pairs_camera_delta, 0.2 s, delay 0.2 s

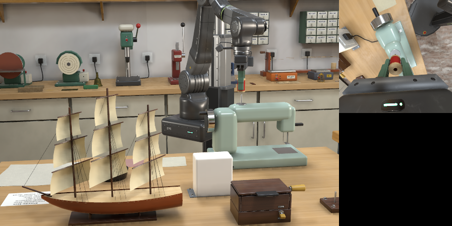R 276 -103 1702, 2 98 21, 25 -21 95, 30. Camera 561, -2 -98 -21

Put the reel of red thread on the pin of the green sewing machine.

position x=+1 y=+16 z=+4 rotation rx=+0.1 ry=+0.0 rz=+0.0 grip=-10
